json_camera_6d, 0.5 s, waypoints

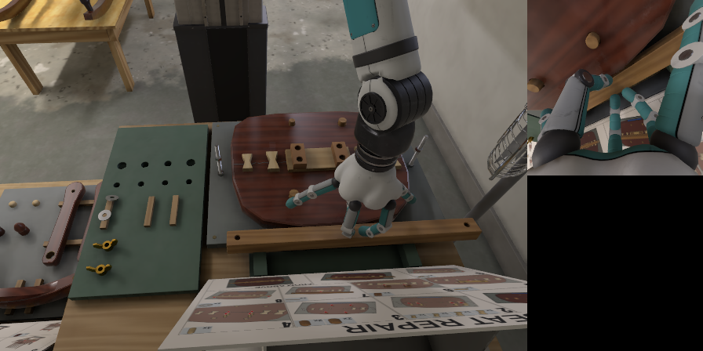R 165 83 594, 0 72 70, 5 70 -72, 24, tips 0 -20 146, 113 -36 129, 11 16 147, -12 16 147, -113 -37 129. Base. Camera 1435, 1 -61 -79
{"arm": {"position": [0.165, 0.083, 0.594], "rotation": [0.999, -0.036, 0.039, 0.053, 0.696, -0.716], "gripper": 0.024, "thumb": [0.000, -0.020, 0.146], "index": [0.113, -0.036, 0.129], "middle": [0.011, 0.016, 0.147], "ring": [-0.012, 0.016, 0.147], "little": [-0.113, -0.037, 0.129]}, "base": [0.000, 0.000, 0.000]}

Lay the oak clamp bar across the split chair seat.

{"arm": {"position": [0.165, 0.092, 0.599], "rotation": [0.998, -0.042, 0.045, 0.062, 0.696, -0.716], "gripper": 0.023, "thumb": [0.000, -0.020, 0.147], "index": [0.113, -0.036, 0.129], "middle": [0.011, 0.016, 0.147], "ring": [-0.012, 0.016, 0.147], "little": [-0.113, -0.037, 0.129]}, "base": [0.000, 0.000, 0.000]}
